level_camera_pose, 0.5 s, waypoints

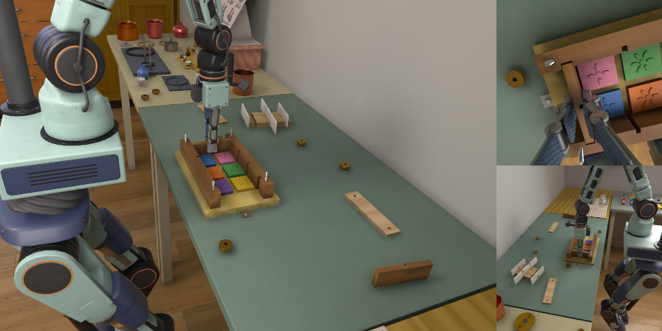R -68 515 962, 0 100 0, 38 0 -93, 11. Base. Camera 564, 3 51 86, 100 -6 0
R483629491500600500538500407011 B500500500

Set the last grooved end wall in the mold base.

R483629491499600499538500407024
